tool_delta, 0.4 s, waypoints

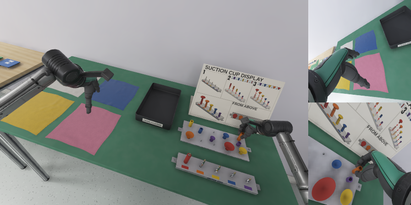R 514 571 447, 0 100 0, 28 -1 96, 9, tips 15 35 124, 24 58 125, 6 60 125, -10 40 60, -21 40 54. L -188 391 424, 0 100 0, 5 0 -100, 96, tips 15 12 123, 21 -106 124, 4 -106 125, -13 -107 122, -28 -104 102. Base. Camera 619, 8 67 74, 99 -11 0

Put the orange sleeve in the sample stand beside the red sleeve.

R500500492500501500491t502519493i498491496m500491496r500501498l500500497 L499499500499500501500 B500500500
